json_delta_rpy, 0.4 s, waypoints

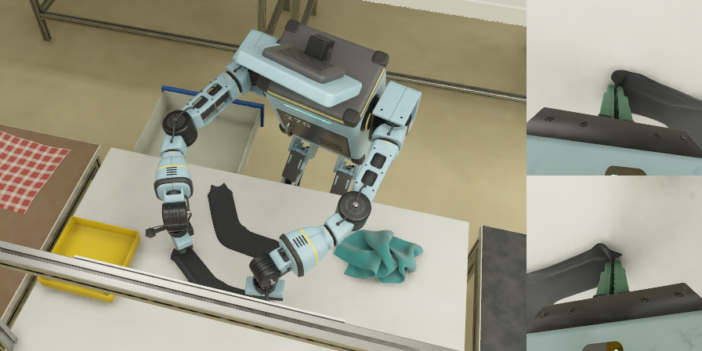R 634 -192 834, 0 -1 -100, -53 -85 1, 3. L 664 137 834, 1 2 -100, 40 -92 -1, 4. Base. Camera 1327 488 2446, -54 -29 -79, -50 87 1

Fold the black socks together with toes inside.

{"right": {"position": {"x": -11.5, "y": -3.3, "z": 20.0}, "rotation": {"roll": -0.2, "pitch": 0.1, "yaw": -0.3}, "grip": 0.05}, "left": {"position": {"x": -7.1, "y": -2.4, "z": 18.0}, "rotation": {"roll": 0.3, "pitch": 0.2, "yaw": 0.1}, "grip": 0.05}, "base": {"forward": -0.2, "left": 0.0, "turn_left": 0.0}}
